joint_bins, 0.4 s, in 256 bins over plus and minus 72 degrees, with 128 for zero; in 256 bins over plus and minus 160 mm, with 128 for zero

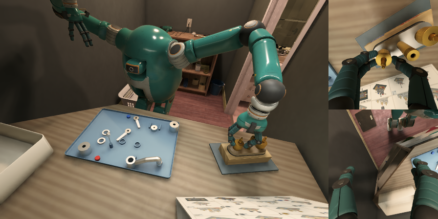R joints 114 88 -46 126 133 -111 -14, 291 -241 310, 0 1 -100, 0 100 1, 126, tips 0 -75 146, 12 74 147, -12 74 147. L joints 68 129 -80 95 -61 68 78, 268 650 102, 0 1 -100, -14 99 1, 29, tips 0 26 146, 12 -20 147, -12 -20 148. Torso joints 447. Base. Camera 753 580 545, -67 -39 -63, -55 83 7

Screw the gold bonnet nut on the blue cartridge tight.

128 128 128 128 128 128 128 255 128 128 128 128 128 128 128 128 128 131 128 126 128 127 129 66 25 128 123 127 128 132 127 128 132 127 128 128 128 128
